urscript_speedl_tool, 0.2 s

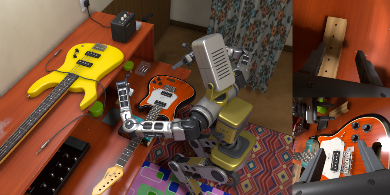R 146 1203 1382, -83 47 -29, 5 60 80, 58. L -163 1318 1269, 3 86 51, 89 21 -41, 54. Base. Camera 1368, -2 73 68, 100 3 0

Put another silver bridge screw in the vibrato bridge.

speedl(in_tool([0.000, 0.000, 0.000, 0.00, 0.00, 0.00]), a=5) # right
rq_move(119) # right
speedl(in_tool([0.152, 0.064, -0.075, 0.52, -0.20, 0.58]), a=5) # left
rq_move(131) # left
set_base([0.000, 0.000, 0.00])
